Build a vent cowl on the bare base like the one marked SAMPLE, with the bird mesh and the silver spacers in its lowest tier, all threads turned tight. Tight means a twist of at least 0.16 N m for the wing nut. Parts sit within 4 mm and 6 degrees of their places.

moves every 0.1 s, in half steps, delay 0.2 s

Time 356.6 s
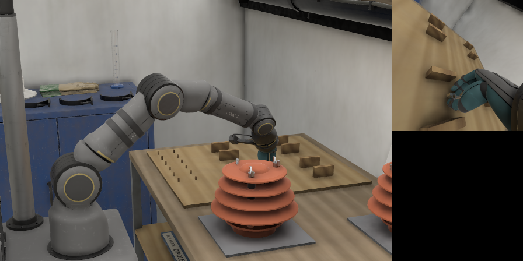C517 R548653650500600500540500591014t513524604i520552605m506550605e480580583

Ri500496500
Ri500496500
Ri500496500
Ri500496500
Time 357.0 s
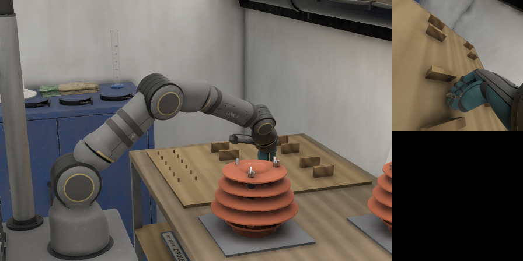C517 R548653650500600500540500591012t513524604i520548605m506548606e480580583

Ri500495500
Rt500507499i499498499m499496499
Rt501512497i499497498m499494497
Rt501509498i499500498m500496498
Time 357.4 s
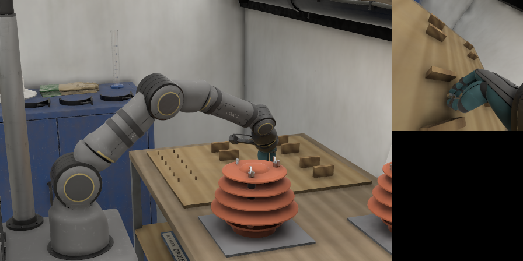C517 R548653650500600500540500591010t513523604i520544606m506548606e480580583

Rt501508498i499498499
Rt501509497i499496498m500496498
Rt500510497m499495497
Ri499495498
